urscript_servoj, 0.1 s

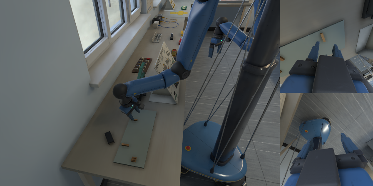R joints 8 -26 137 0 -111 -8, 260 -241 918, 0 0 -100, 0 -100 0, 94. L joints 74 9 82 10 -107 -60, 212 536 808, 8 -32 -94, 20 -92 33, 46. Torso joints 741. Base. Camera -397 892 1501, 66 -44 -61, -59 -81 -6
servoj([0.1379, -0.4625, 2.3948, 0.0006, -1.9325, -0.1378]) # right
rq_move(0) # right
servoj([1.2854, 0.1510, 1.4297, 0.1730, -1.8728, -1.0454]) # left
rq_move(130) # left
set_torso([0.741])
set_base([0.000, 0.000, 0.0000])

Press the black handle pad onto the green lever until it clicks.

servoj([1.3031, 0.2509, 1.3206, 0.0717, -1.7715, -1.2313]) # left
